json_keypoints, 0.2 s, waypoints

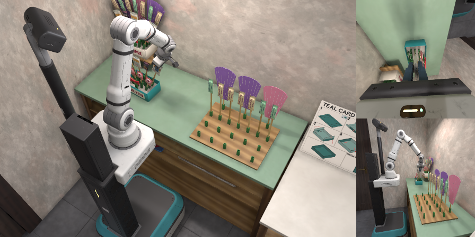R 490 87 270, 3 38 -92, -100 8 0, 12. Base. Camera -595 -819 1566, 50 37 -78, 54 -84 -5
{"arm": {"points": [485.9, 41.9, 380.6, 505.8, 86.1, 269.7, 473.6, 88.6, 269.6]}, "base": [0.0, 0.0, 0.000]}

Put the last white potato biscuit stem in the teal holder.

{"arm": {"points": [487.4, 49.4, 378.3, 505.9, 94.5, 267.7, 477.1, 96.8, 267.6]}}
